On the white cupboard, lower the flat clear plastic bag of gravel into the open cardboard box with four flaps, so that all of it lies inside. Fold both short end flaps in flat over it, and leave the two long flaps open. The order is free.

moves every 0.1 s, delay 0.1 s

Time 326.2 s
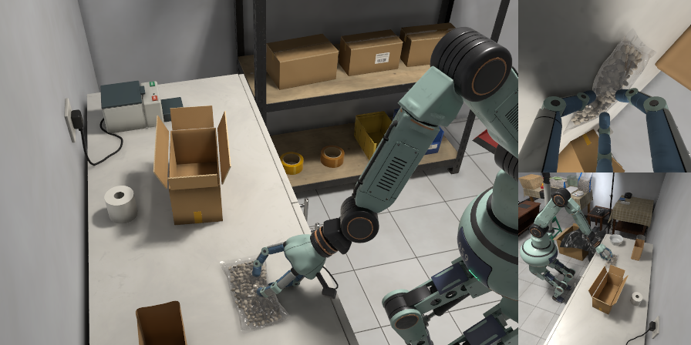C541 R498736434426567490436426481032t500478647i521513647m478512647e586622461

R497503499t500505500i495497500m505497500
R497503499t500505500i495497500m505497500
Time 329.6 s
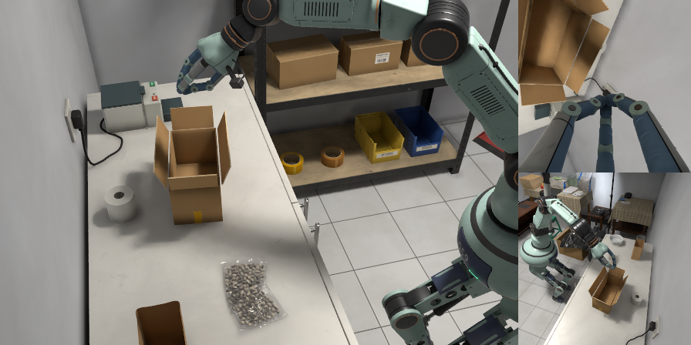C541 R455663514429570493431428493000t500493647i508504647m496505647e583622494

hold
Ri495497497
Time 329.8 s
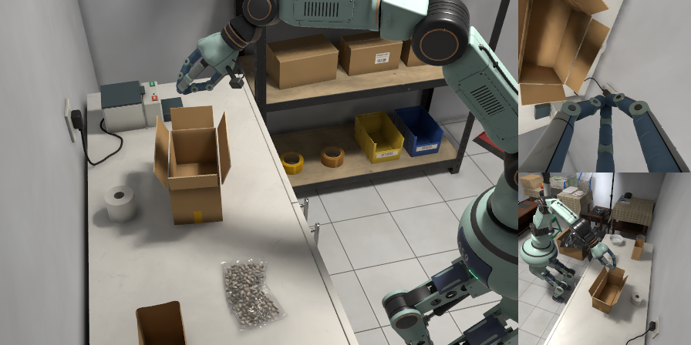C541 R455663514428569493431428493000t500494647i508504647m496505647e583622494

R501501498t500504498m504496497
R506504490500499500500t500493500i504503499m494502500
R511507480t500472502i521513501m476513502
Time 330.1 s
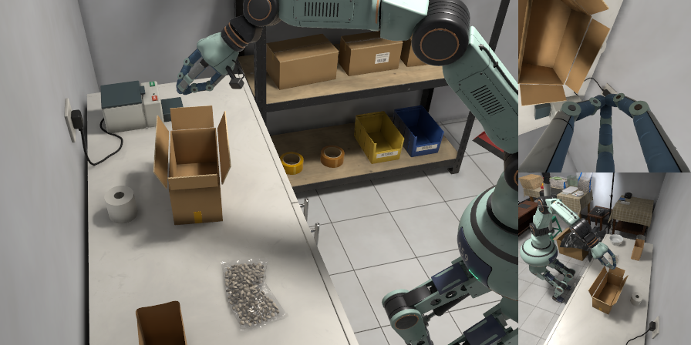C541 R455664513428569493431428493000t500493647i508504647m496505647e583622493

R515509472500498499500t500464500i531518500m469517500
R517511469t500465499i530517500m468518499
